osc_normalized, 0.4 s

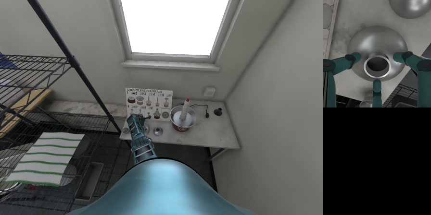R 569 181 44, 0 0 -100, -98 19 0, 71, tips 0 -44 152, 38 22 152, -38 22 153. Base. Head 0 51. Camera 106 0 899, 63 0 -78, 0 -100 0

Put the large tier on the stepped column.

[0.000, 0.000, 0.000, 0.000, 0.000, 0.000, 0.19, 0.000, 0.042, 0.001, -0.029, -0.014, 0.000, 0.037, -0.025, 0.001, 0.000, 0.000, 0.000, 0.000, 0.000]
